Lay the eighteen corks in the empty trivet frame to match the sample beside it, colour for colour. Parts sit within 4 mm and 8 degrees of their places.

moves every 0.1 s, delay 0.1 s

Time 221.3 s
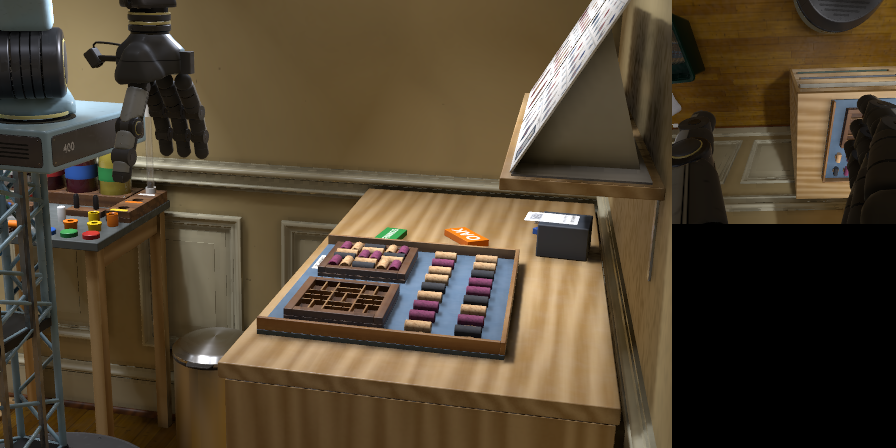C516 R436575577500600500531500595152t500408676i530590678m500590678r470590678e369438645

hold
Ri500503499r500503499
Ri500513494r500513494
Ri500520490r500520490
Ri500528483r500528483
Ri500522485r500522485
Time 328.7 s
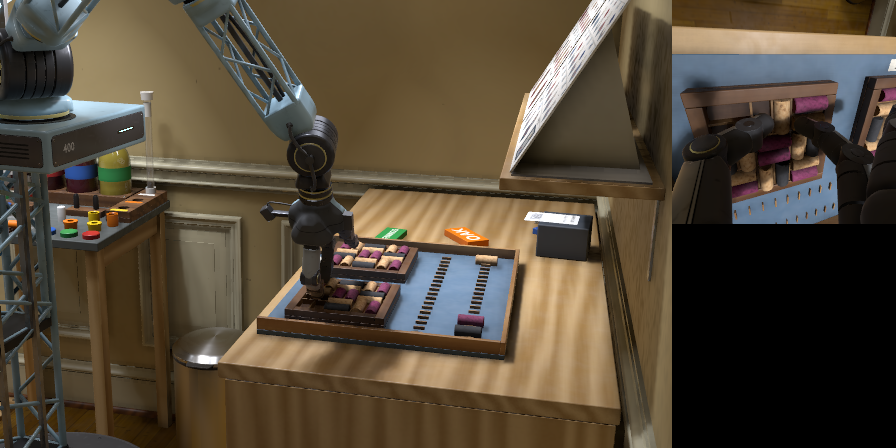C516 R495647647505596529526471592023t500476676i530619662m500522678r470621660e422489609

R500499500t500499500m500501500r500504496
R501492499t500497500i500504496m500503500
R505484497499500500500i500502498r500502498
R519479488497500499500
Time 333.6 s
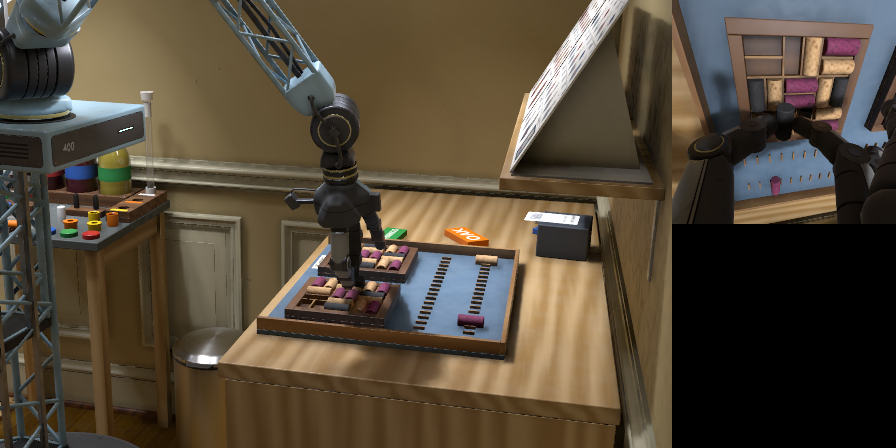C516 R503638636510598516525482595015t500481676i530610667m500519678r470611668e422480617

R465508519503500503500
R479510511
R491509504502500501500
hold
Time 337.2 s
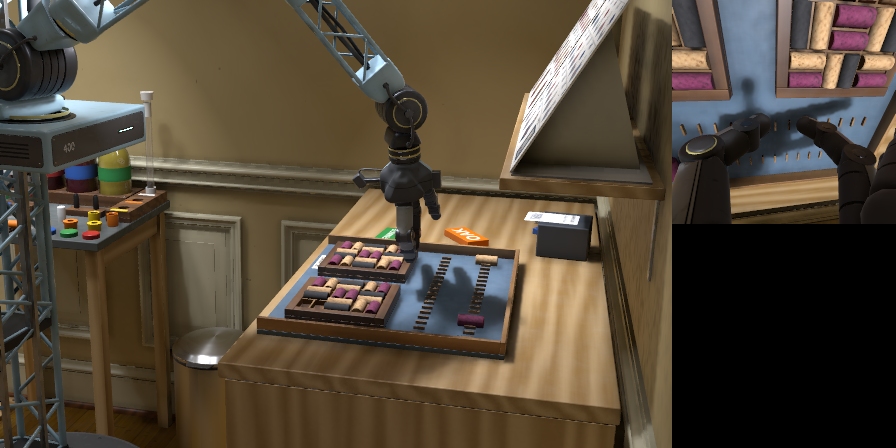C516 R544638680512599511523486596029t500473676i530625657m500525678r470624657e453491649

R557499541497500497500
R555499540497500496500
R552500538497500496500
R546503534497500497500
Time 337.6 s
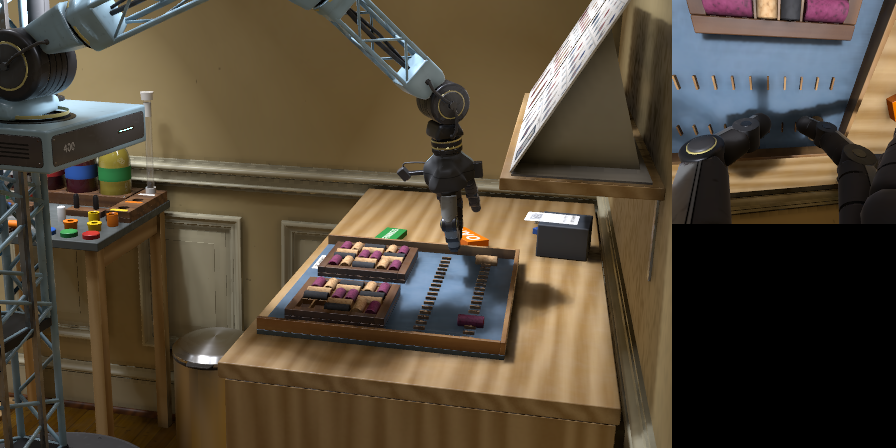C516 R567638697516598507523489597029t500473676i530625657m500525678r470624657e464502665

R540507528498500497500
R528513519498500497500
R516516510
R507514504
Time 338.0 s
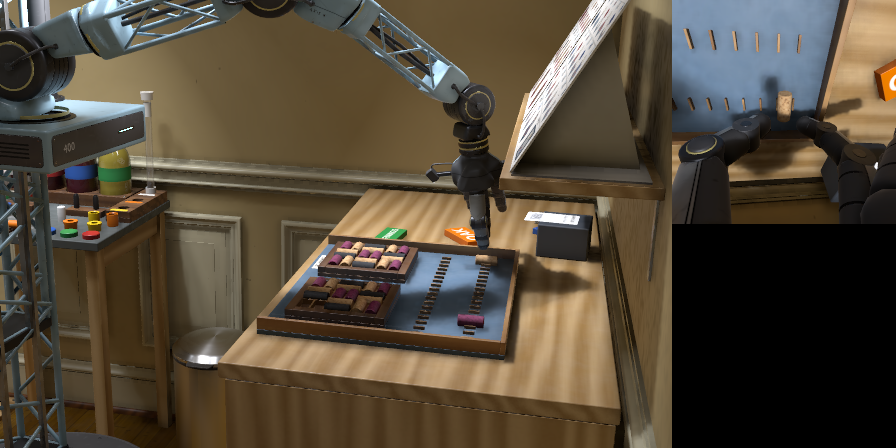C516 R578642706518598505523491597029t500473676i530625657m500525678r470624657e470512674

R503508500
R500504499
hold
hold
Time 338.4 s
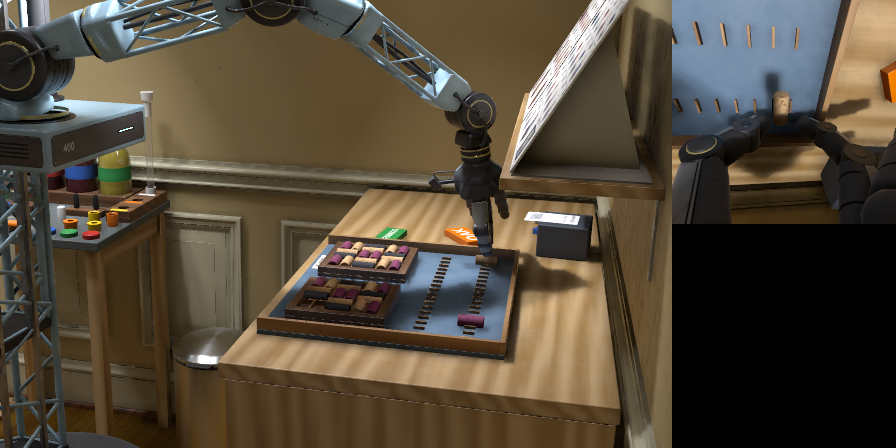C516 R580645707518598505522491597029t500473676i530625657m500525678r470624657e471516676

R500499499
hold
hold
R499508500
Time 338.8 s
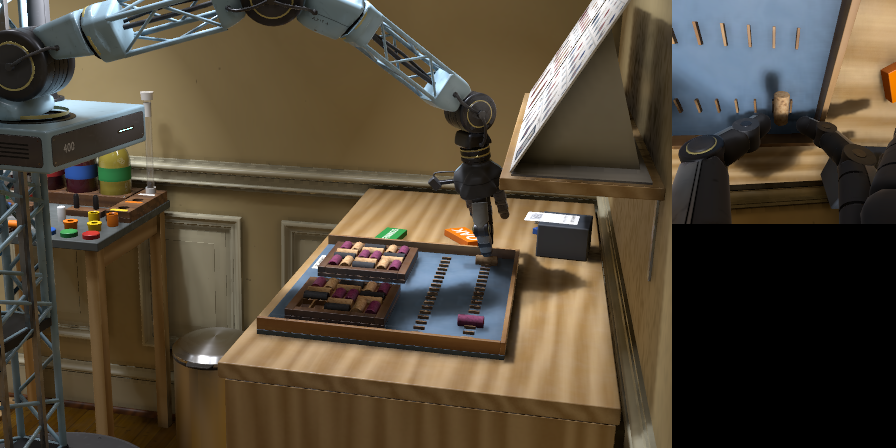C516 R580645707519598505522491597029t500473676i530625657m500525678r470624657e471516676

R499515500
R499516500
R500510500
R499506500
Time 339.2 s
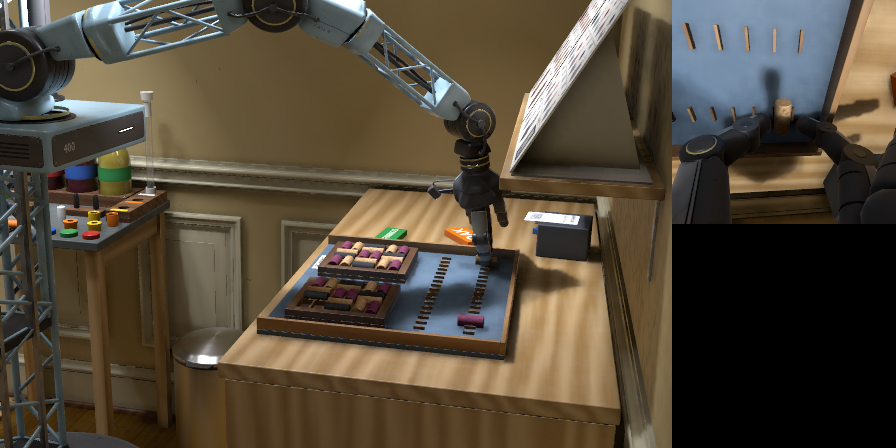C516 R579650707518598505522491597029t500473676i530625657m500525678r470625657e472519676

Rt500502500m500498500
R500502500t500506500m500494500
R500501500
Rt500505500m500494500
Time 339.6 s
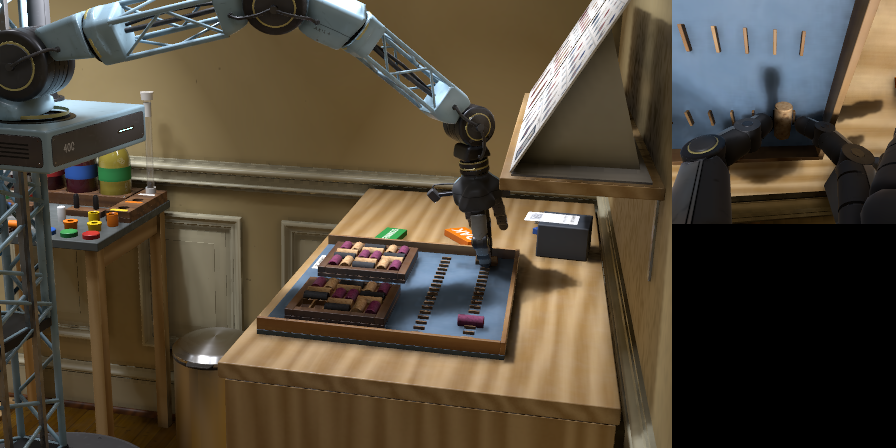C516 R579652707519598505522491597023t500476676i530625657m500522678r470625657e473520676

Rt500501499m500498499
Rt500504499i500498502m500494498r500497503
Ri500496504m500495498r500494505
R500499500i500494505r500493506
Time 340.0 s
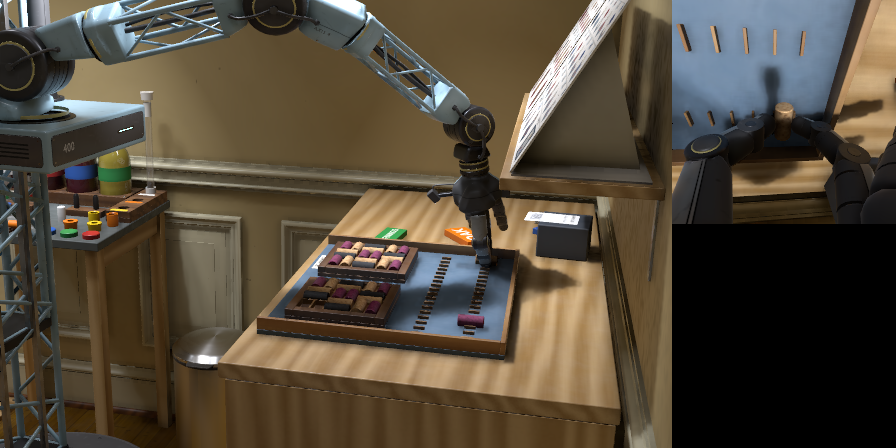C516 R579652707519598505522491597016t500478676i530624658m500518678r470624658e473520676

R499493499500501500500e499496498
R498486498500502500500i500496503r500495504e496490496
R494475495501507500500i500495504r500496503
R487468489502514501500i500495504
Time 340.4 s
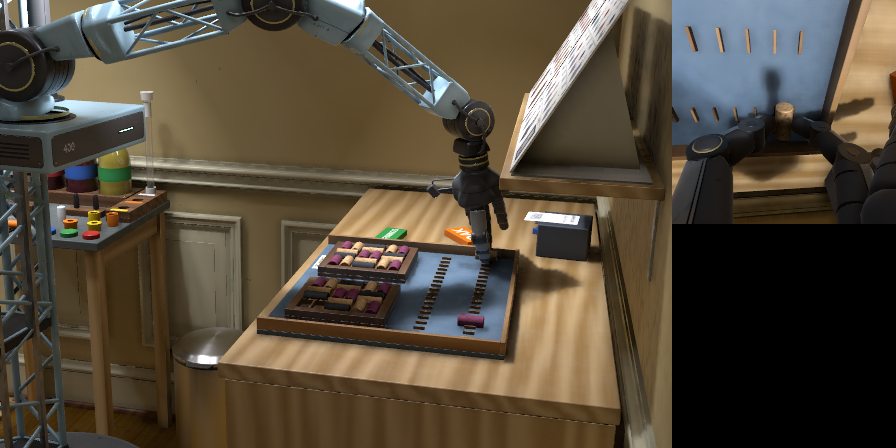C516 R579648706519598504525491596015t500479676i530618663m500518678r470616664e472518676

R473471477503519501500
R459483467504522501500i500498501r500498501
R451494460504524501500
R449498457504525501500i500499500r500497502
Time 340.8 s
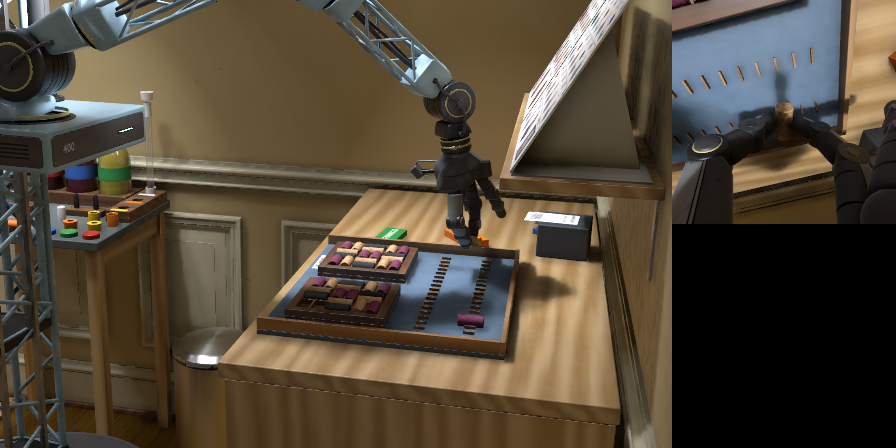C516 R566639695519598504551487585015t500479676i530613666m500518678r470613666e465501672

R447501457504525500500i500498501
R447501456504525500500
R446500457504526500500
R447500457504526500500
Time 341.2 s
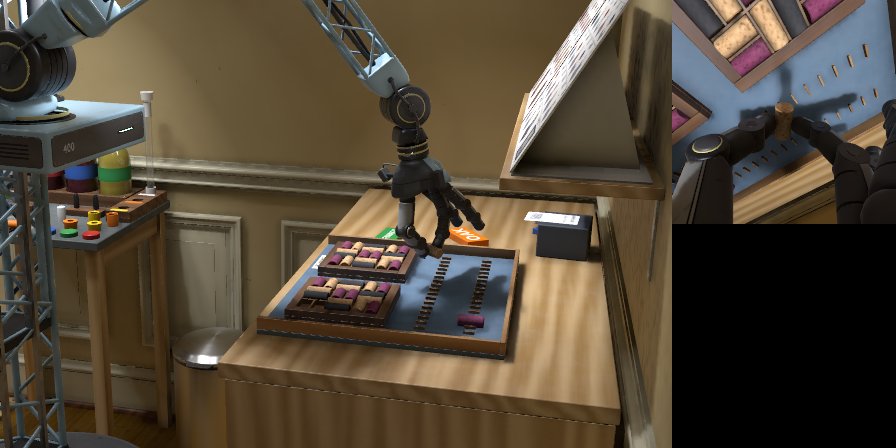C516 R542639675522598502581481556015t500479676i530611667m500518678r470611668e452482665

R447500457504525499500
R447500457504525499500
R447501457503525499500
R448501458503525498500
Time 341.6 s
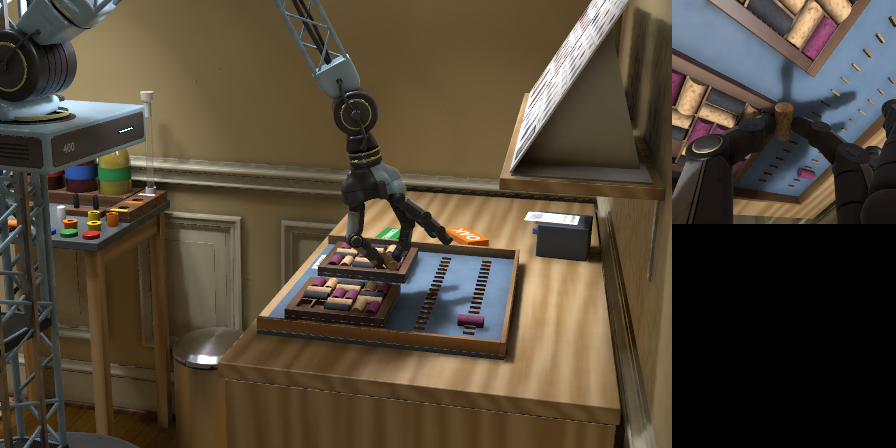C516 R520638656524597499595476522015t500479676i530611667m500518678r470611668e442472661

R451501460502524498500
R454500462502523498500
R460502468502520498500
R466503472501517498500
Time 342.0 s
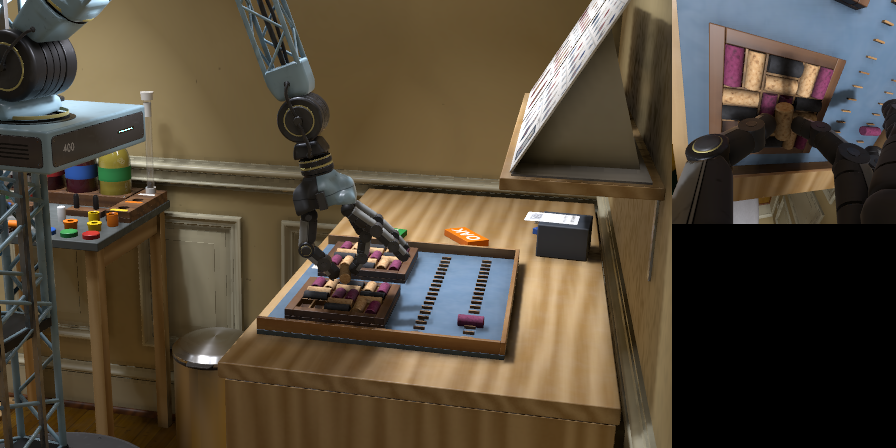C516 R501639640527596494595472489015t500479676i530611667m500518678r470611668e435466656

R475507480501513499500
R483509487500509499500
R491509493500506500500
R497506498
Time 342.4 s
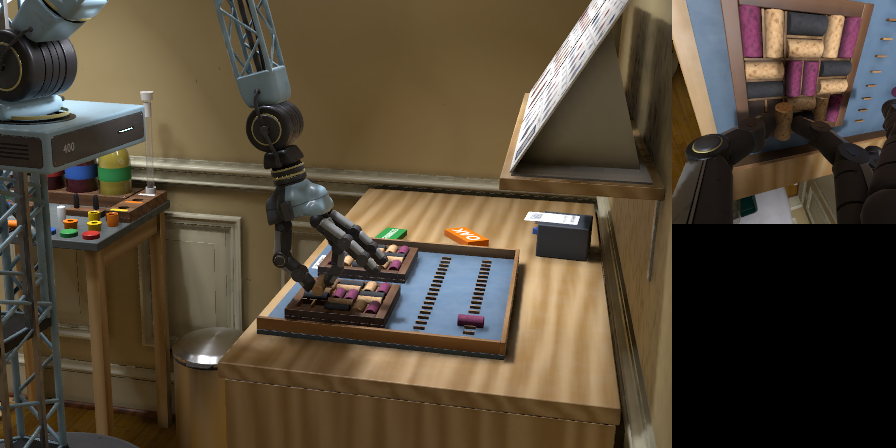C516 R493642633528596491592471474015t500479676i530611667m500518678r470611668e434467654

R500503500500501500500
hold
hold
hold
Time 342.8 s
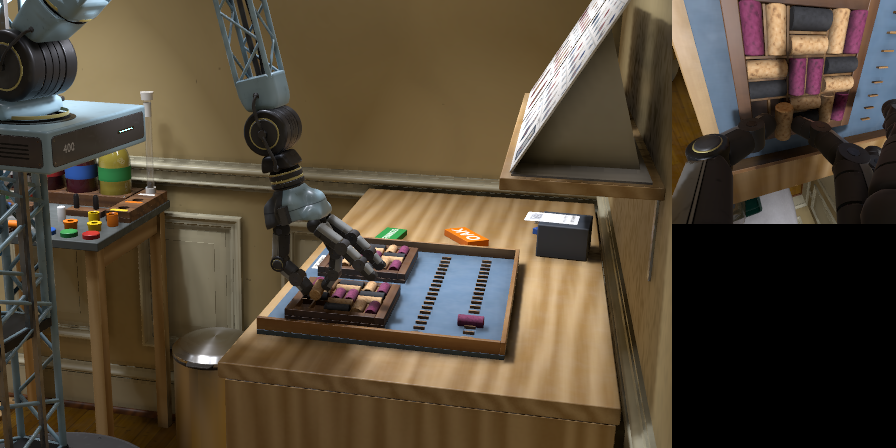C516 R493643633528596491592471473015t500479676i530611667m500518678r470611668e435467654

R501503498500499500500
R501507496501499500500
R500510496
R500510499t500502499m500498499
R499507500t500501500m500499500
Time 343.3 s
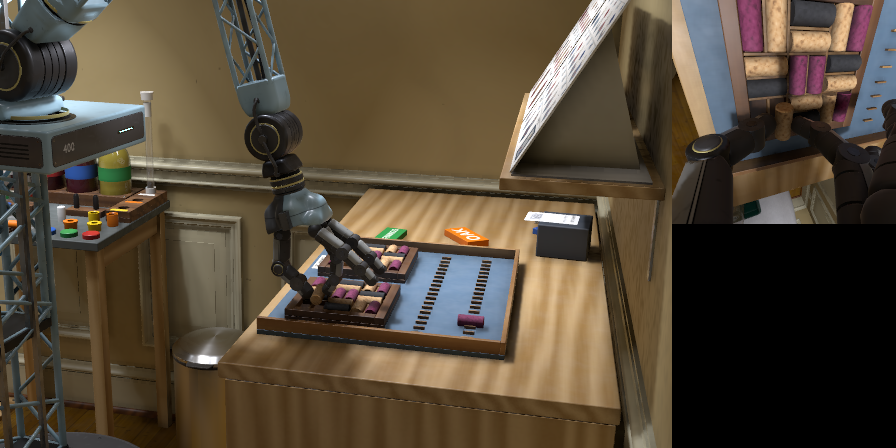C516 R494645632528596492592471474015t500479676i530611667m500518678r470611668e436469651

R499503498t500499500m500501500
hold
Rt500499500m500501500
R500500500t500498500m500501500
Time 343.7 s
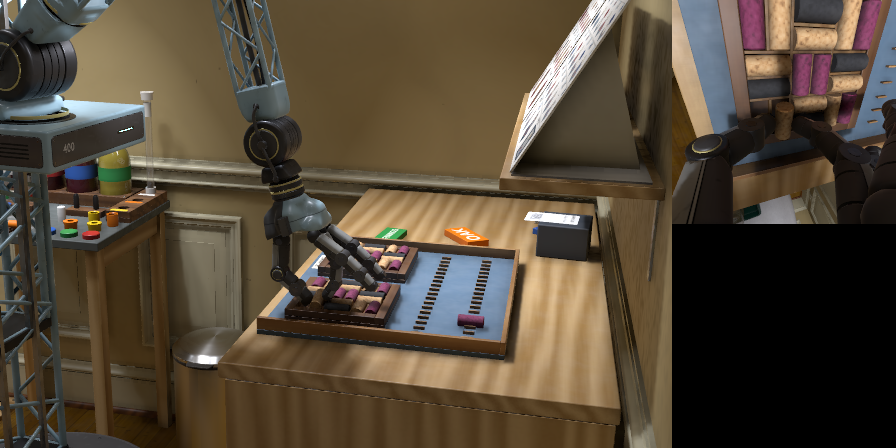C516 R493647632528596492592471474017t500478676i530611667m500519678r470611668e437471650

Rt500497500m500502500
Rt500498500m500503500
Ri500506496r500506496
Ri500510493r500510493
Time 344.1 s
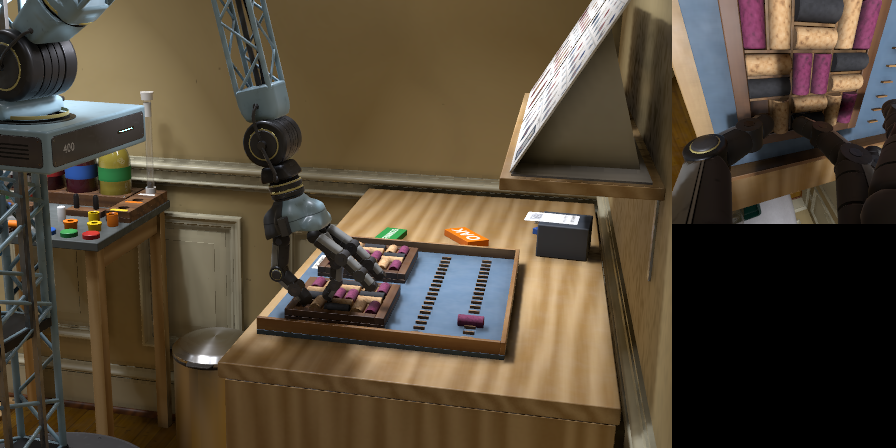C516 R493647632528596492592471474021t500476676i530611667m500520678r470611668e437471650

Ri500511492r500510492
Ri500507494r500507494
R500499500500499500500t500498500i500504496m500502500r500505496
R502492500500497500500t500497500i500502498m500503500
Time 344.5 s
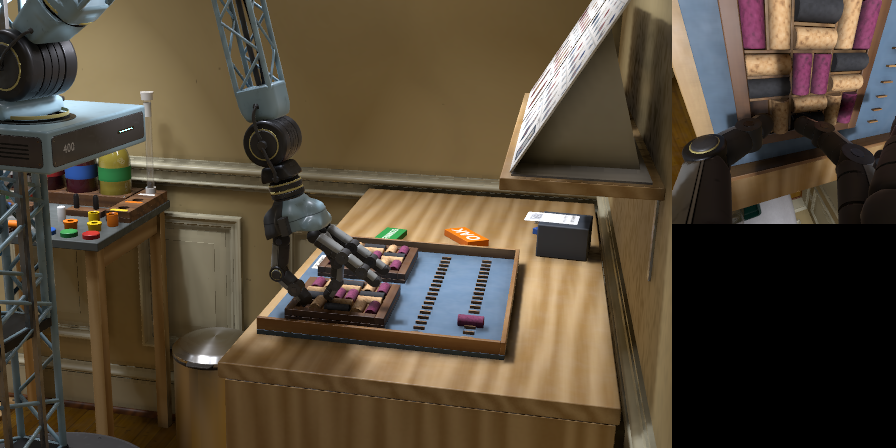C516 R493647632528596492592471474023t500476676i530623659m500522678r470621660e437471650

R506484499500494501500i500505496r500502498
R521479496499483502500i500505496
R538481492497472504500
R553488488496465505500
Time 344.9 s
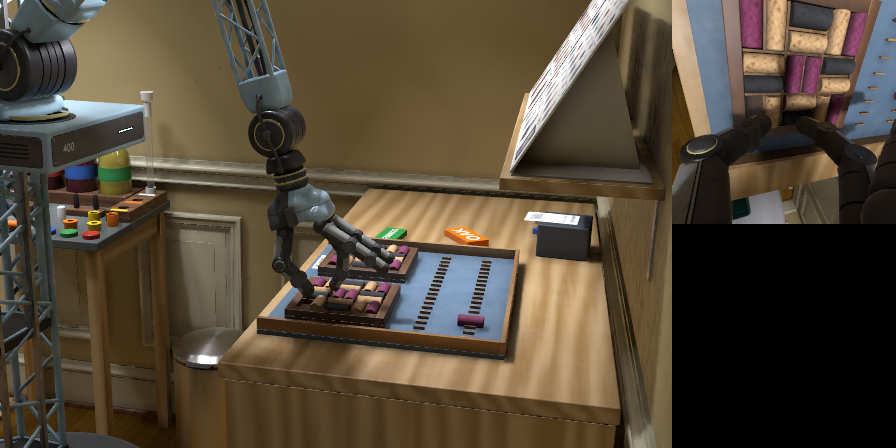C516 R497641632527596494595472485028t500473676i530624658m500524678r470624658e433468647

R560495488496462505500i500501499
R563498488495462504500
R563499488495462502500
R563499489494461501500
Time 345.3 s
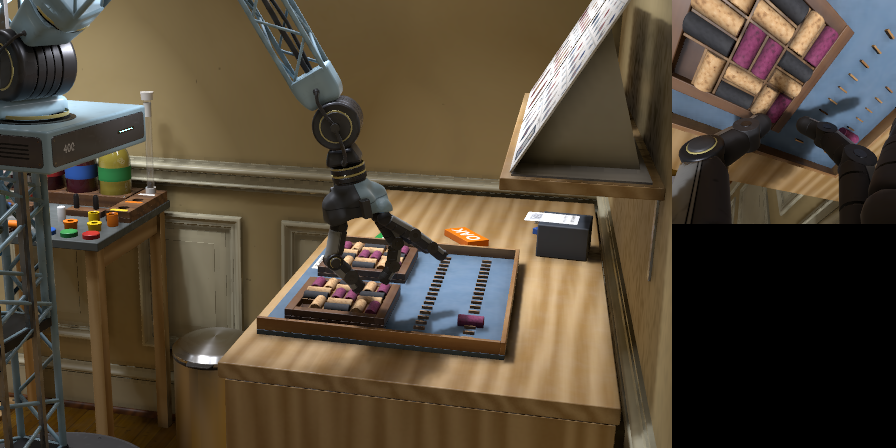C516 R520638627521598501590480538028t500473676i530623658m500525678r470624657e435478634

R562500488494462500500
R560501489494463499500
R555504491494466499500
R543510493495471498500
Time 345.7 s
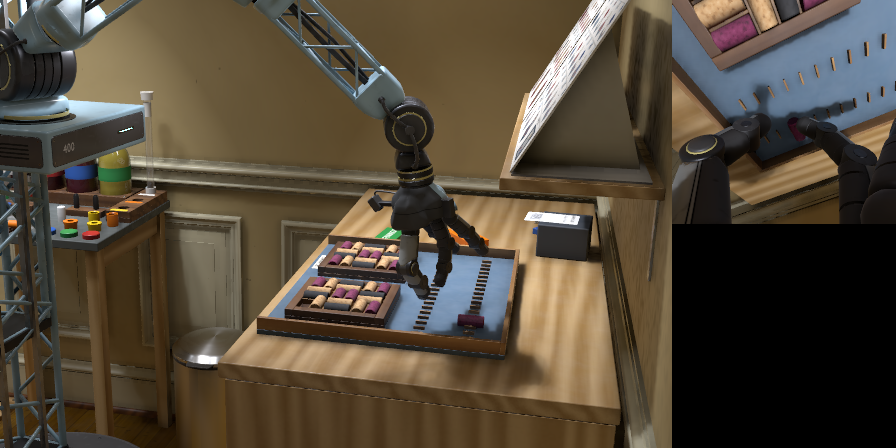C516 R546638623518598504557487581028t500473676i530623658m500525678r470624657e442498623

R530516496496477497500
R515516498497485498500
R506511500498492498500
hold
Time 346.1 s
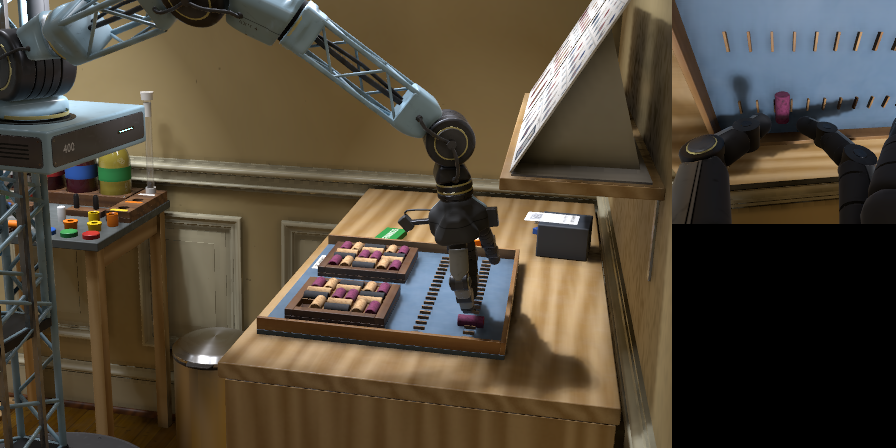C516 R560644621518598504526491596028t500473676i530623658m500525678r470624657e449513621

hold
R499500500500500500500
hold
R500500500
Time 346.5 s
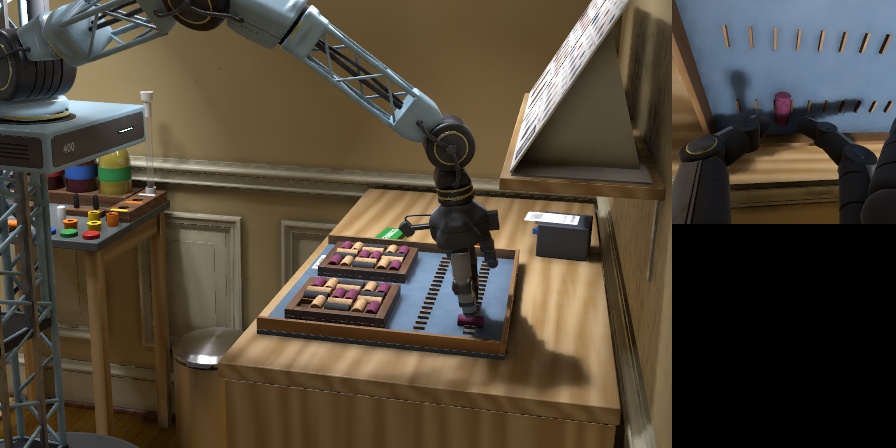C516 R560645621519598504523492597028t500473676i530623658m500525678r470624657e449514621

R500501500
R500508500
R500515501
R500516501
R500511500
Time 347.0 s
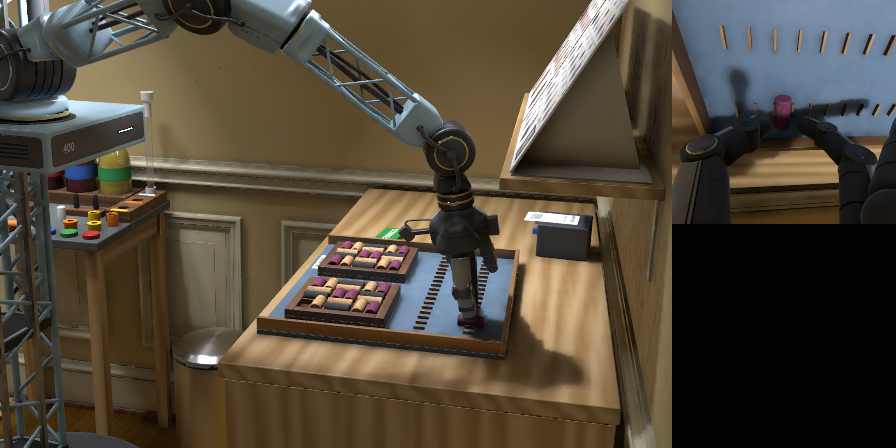C516 R560648621519598504523491597028t500473676i530623658m500525678r470624657e450516621

R500505499
R500503500t500502500m500499500
R500502500t500506500m500495500
hold
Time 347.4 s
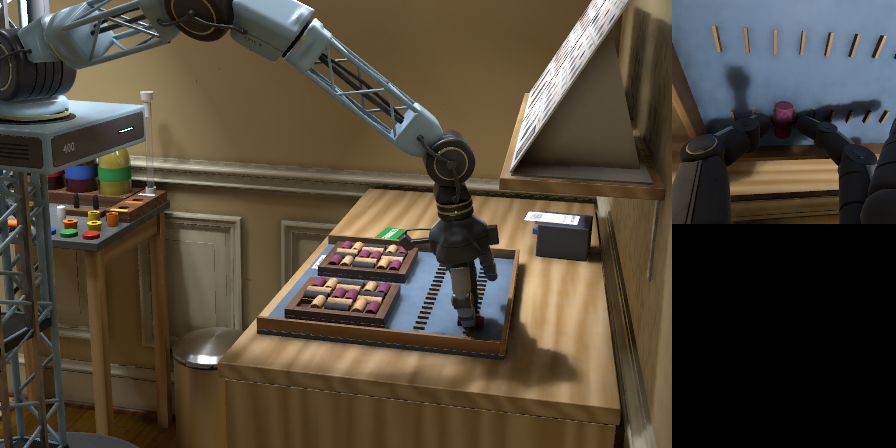C516 R560652621519598504523492597028t500473676i530623658m500525678r470624657e450518621

Rt500506500m500495500
R500500500t500505500m500495500
Rt500502499i500501499m500498499
Rt500503499i500498501m500496499r500495504
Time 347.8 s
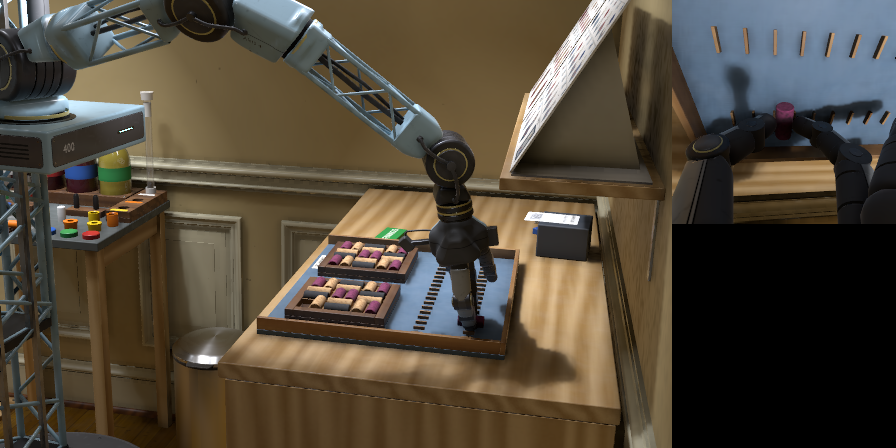C516 R560652621519598504523492597017t500479676i530623658m500519678r470624657e450518621

R499499500i500496503r500493506
R499491500500503500500t500504499i500496503m500495499r500493506
R496480501501507500500r500493505
R485469504501516501500i500502499r500493505
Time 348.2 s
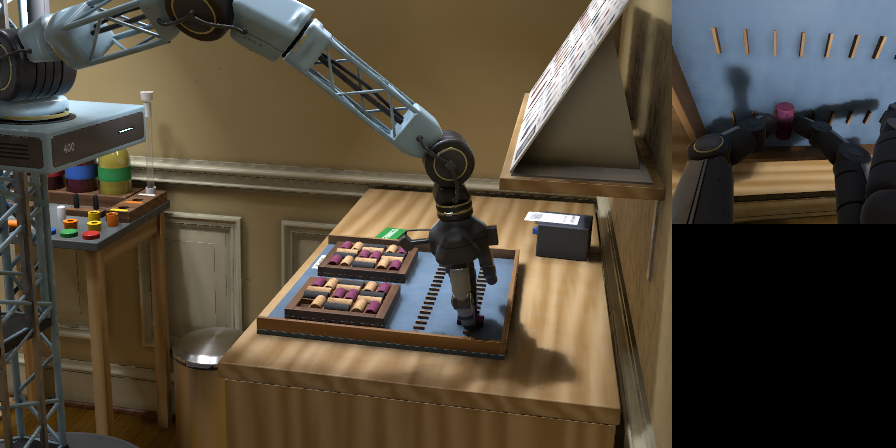C516 R560651621519598504524492597015t500480676i530615665m500519678r470619662e450517621

R471465506502525502500t500503499r500494504
R454474510503533503500e482444517
R439489512503537503500e481446520
R432499513504538503500i500499500r500499501e483450524
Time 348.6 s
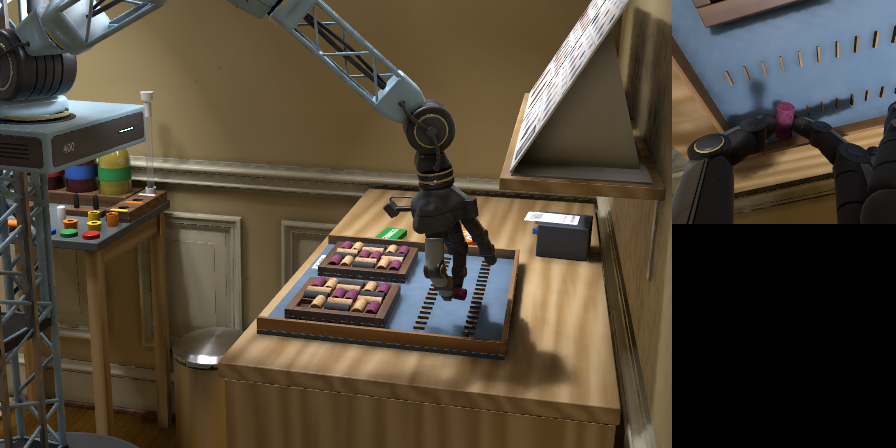C516 R549639623518598501555490583015t500481676i530616664m500519678r470612667e444498626

R431500514504538502500e484454528
R432500514504539502500i500498502
R432501514505539502500i500495503
R434501513505537501500
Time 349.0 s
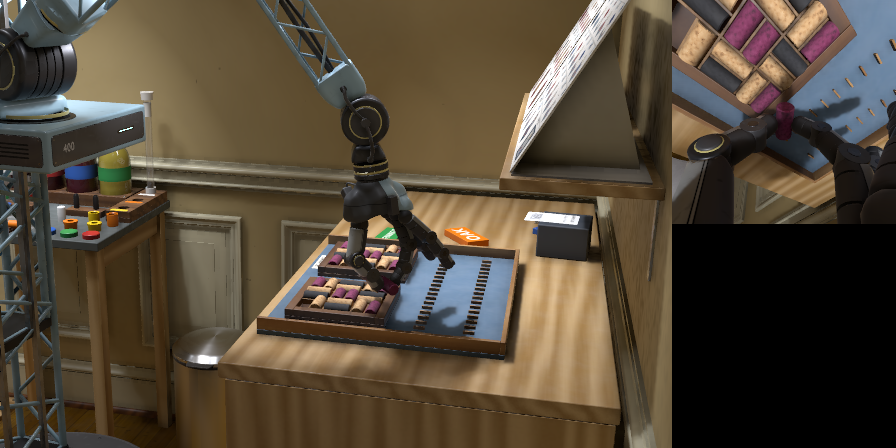C516 R520638628515599497590487541015t500481676i530615664m500519678r470611667e437478638

R438501512504535500500i500498501
R448504511503530500500i500499500
R460508509502524500500
R476510505502515501500
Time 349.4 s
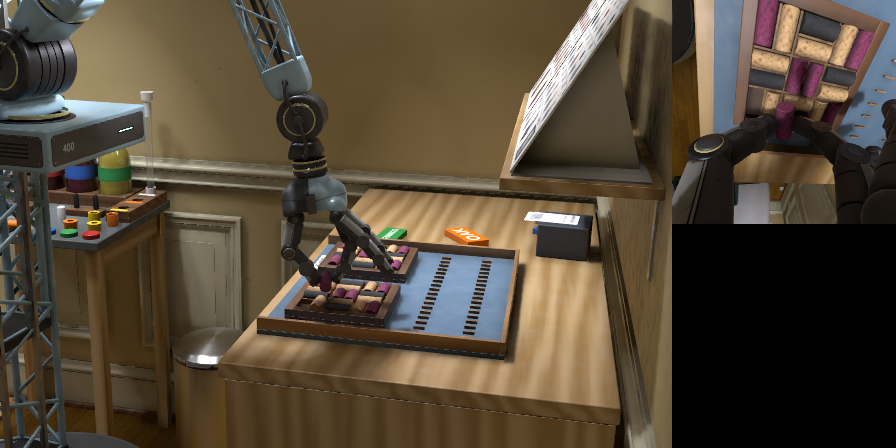C516 R495639633514599495598485491015t500481676i530611667m500519678r470611668e432467649

R489510502501508501500
hold
R500503500500501501500
hold
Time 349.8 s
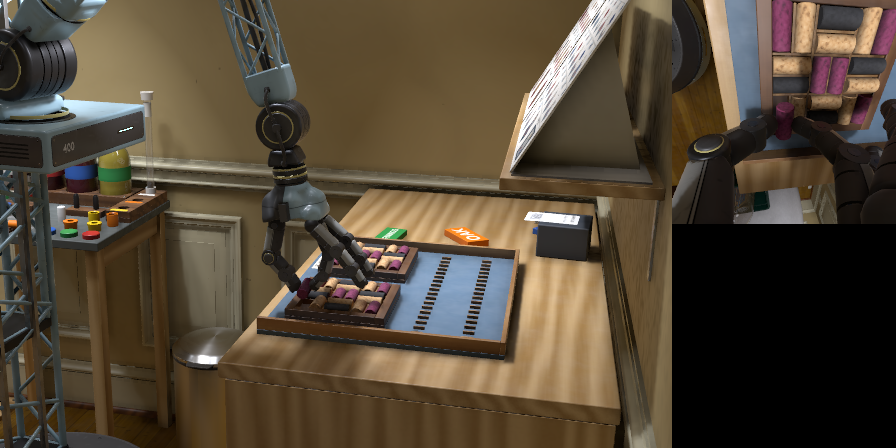C516 R488642634513599495596486476015t500481676i530610667m500519678r470611668e434467651

hold
R500503500501499500500
R499507500
R498509499501499499500
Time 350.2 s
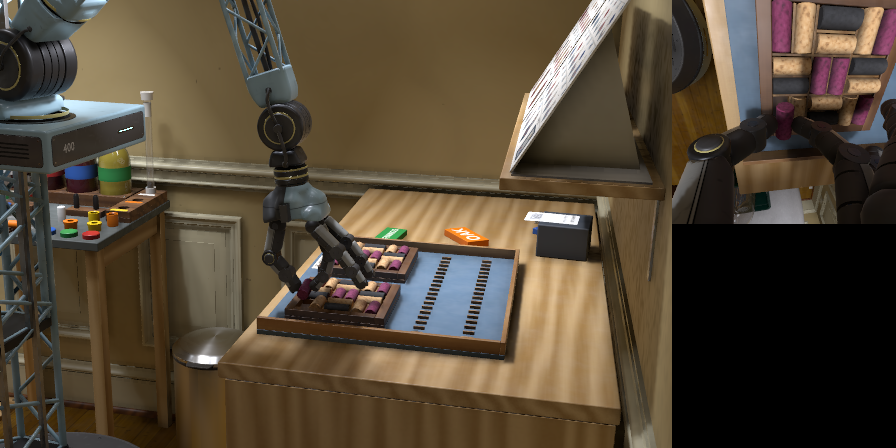C516 R488643634513599495596486476015t500481676i530610667m500519678r470611668e434467651

R499508499t500502500m500496499
R499505498t500501500m500499500
Rt500499500m500501500
R500500498
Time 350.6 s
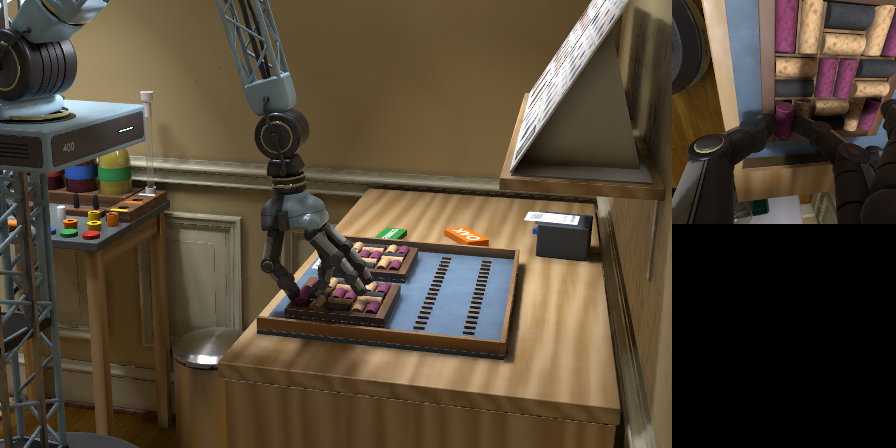C516 R488646634514599496596486476015t500480676i530610667m500519678r470611668e435469648

Rt500499500m500501500
Rt500499500m500501500
Rt500497500m500503500
Ri500503498m500502500r500502498
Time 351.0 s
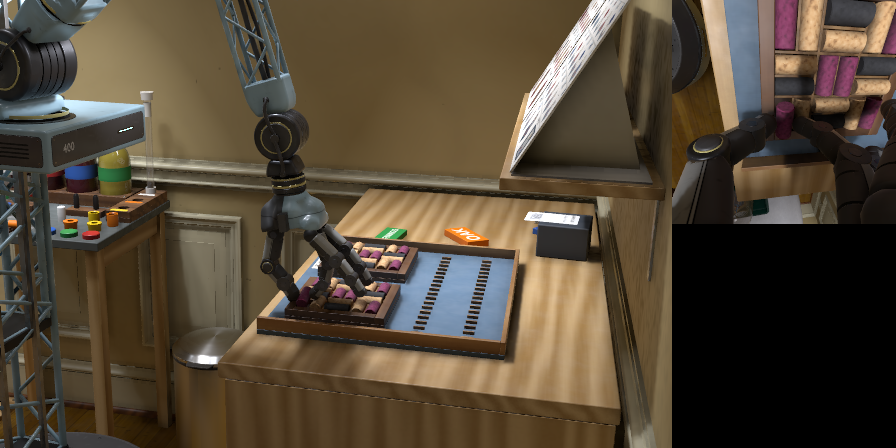C516 R488646633514599496596486476018t500479676i530610667m500520678r470611668e435470648

Rt500497500i500508495r500508494
Ri500509494r500510493
Ri500508494r500508494
R500498500
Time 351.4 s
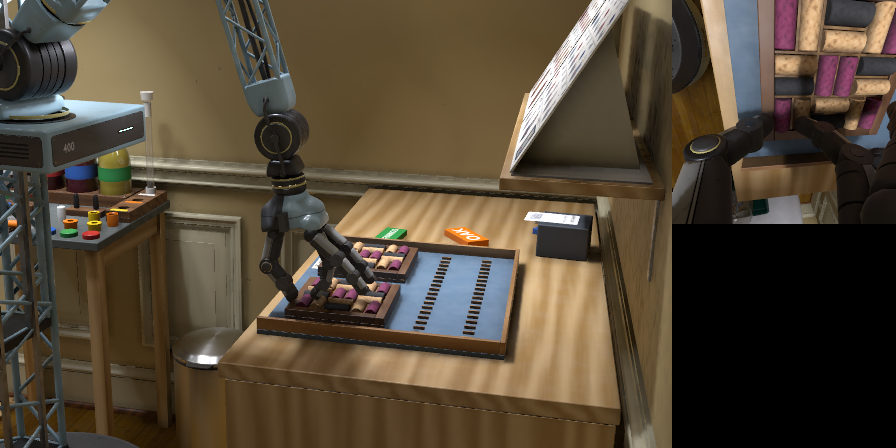C516 R488646633514599496596486476023t500476676i530617663m500522678r470618663e435470648

R499490500t500496500i500504497m500504500r500502498
R499479500t500492500i500504497m500507500r500503497
R499466501t500489500m500510500r500503497
R499457501t500490500m500509500r500503498
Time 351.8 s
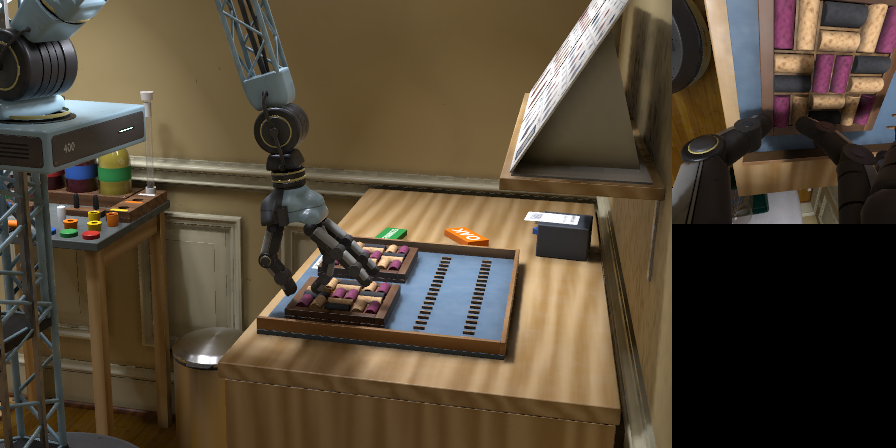C516 R487642633514599496596486476029t500473676i530623659m500525678r470622659e432467648

R498452501i500501499
R497452500
R493457502
R489466503500500501500
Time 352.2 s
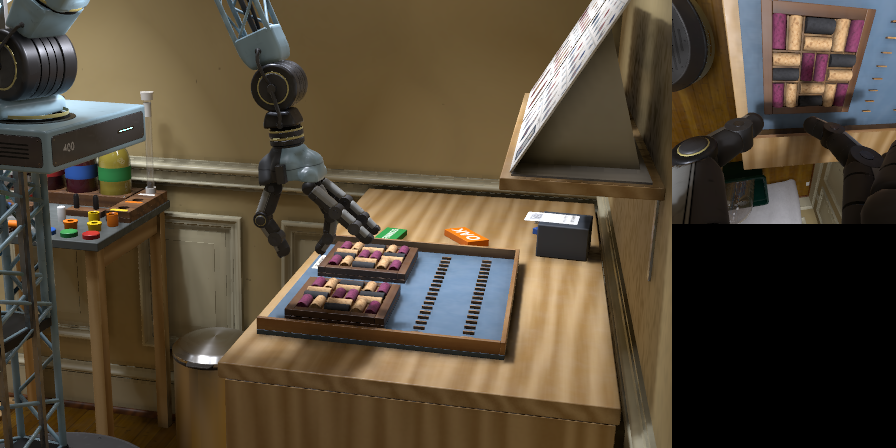C516 R486621633514599496596485476047t500464676i530624657m500534679r470625657e415452653

R487481505
R489494504
R493500502
hold
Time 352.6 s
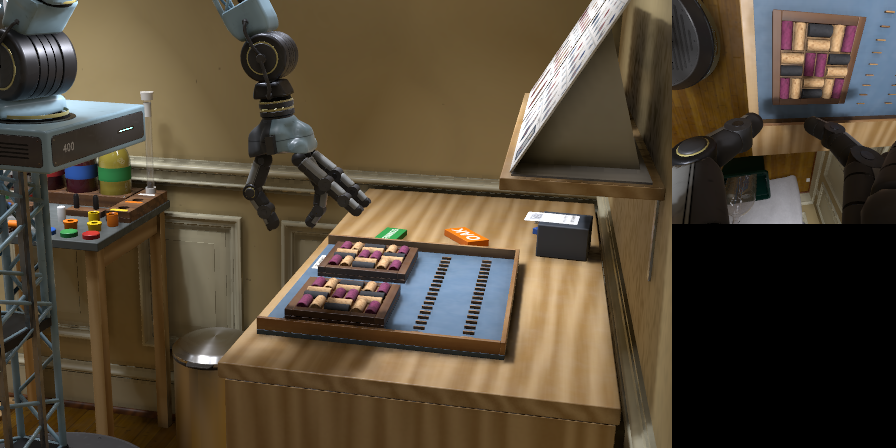C516 R482613635514599496596486476047t500463676i530624657m500534679r470625657e410448656

hold
hold
hold
hold
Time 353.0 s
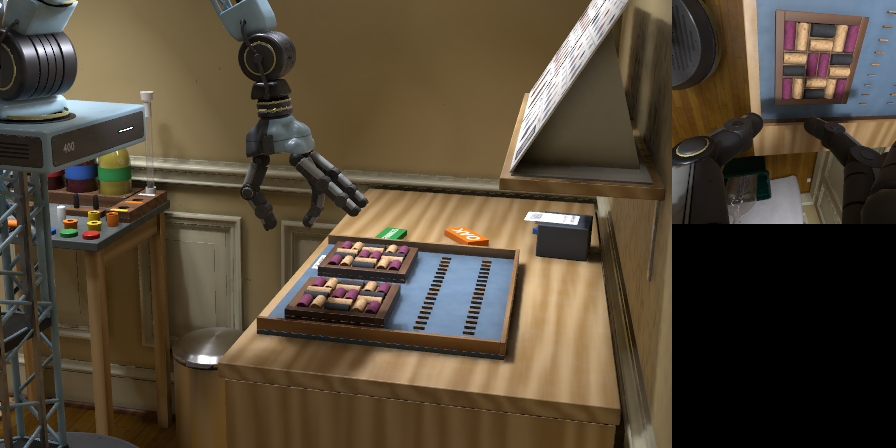C516 R481614635513599496596486476047t500463676i530624657m500534679r470625657e410448656

hold
hold
hold
hold
